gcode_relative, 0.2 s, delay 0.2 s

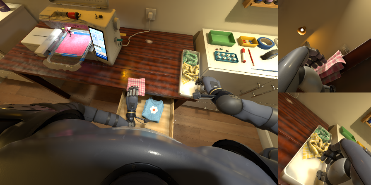R 429 -271 317, 29 0 -96, 96 0 29, 24, tips 15 27 125, 21 66 125, 4 66 125, -12 67 122, -27 69 109. L 388 83 194, 91 7 -41, -41 -3 -91, 58, tips 15 -10 125, 21 -83 125, 4 -83 125, -13 -84 122, -27 -86 110. Base. Camera 110 11 803, 41 8 -91, 19 -98 0

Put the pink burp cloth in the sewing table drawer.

T1 G91 G1 X0.0 Y0.0 Z0.0 A0.0 B0.0 C0.0 S24.4
T2 G91 G1 X-1.6 Y0.6 Z2.6 A0.0 B0.0 C0.0 S42.8
T2 M100 (thumb) 0.1 -2.6 0.0
T2 M100 (index) 0.0 3.8 0.0
T2 M100 (middle) 0.0 3.7 0.0
T2 M100 (ring) 0.0 3.8 0.0
T2 M100 (little) 0.1 2.6 0.1
